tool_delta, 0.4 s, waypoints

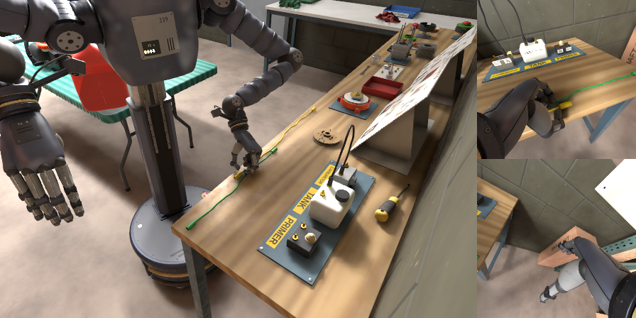R -294 355 350, 0 100 0, 56 0 -83, 96, tips 15 -12 123, 21 106 124, 4 106 125, -13 107 122, -28 104 102. L 9 620 686, -24 87 -43, -79 9 61, 7, tips 17 -31 106, 18 -63 108, 6 -44 74, -10 -40 66, -21 -39 59. Base. Camera 626, 0 63 77, 100 0 0

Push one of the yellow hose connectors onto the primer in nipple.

R500500500 L496501508499501500499t500500500i500500500m500500500r500499500l501500500
